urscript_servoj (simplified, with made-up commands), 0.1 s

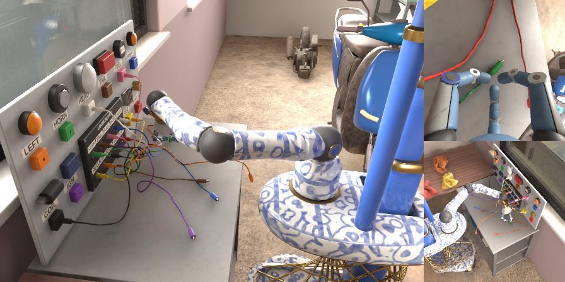R joints -34 80 -89 87 59 64 100, 580 -220 29, 1 -54 -84, -85 -44 27, 15, tips 0 -16 133, 13 7 133, -14 8 132. Torso joints 420. Base. Camera 264 972 742, 11 -85 -51, -99 -13 1
servoj([-0.5865, 1.3936, -1.5495, 1.5226, 1.0356, 1.1100, 1.7456])
rq_move(228)
set_thumb([0.000, -0.016, 0.133])
set_index([0.013, 0.007, 0.133])
set_middle([-0.014, 0.008, 0.132])
set_torso([0.420])
set_base([0.000, 0.000, 0.0000])

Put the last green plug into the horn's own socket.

servoj([-0.5665, 1.4231, -1.5361, 1.5229, 1.0812, 1.0923, 1.7284])
set_index([0.013, 0.007, 0.132])
